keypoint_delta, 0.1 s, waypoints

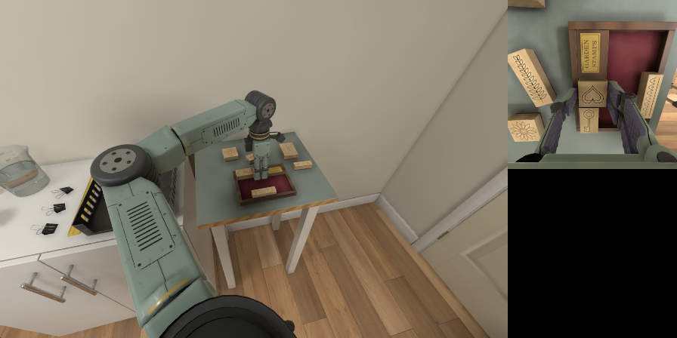R 18 510 523, 1 100 0, 23 0 -97, 51. Camera 551, 0 70 72, 100 0 0

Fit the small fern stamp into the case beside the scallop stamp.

R501495499498499503498501502
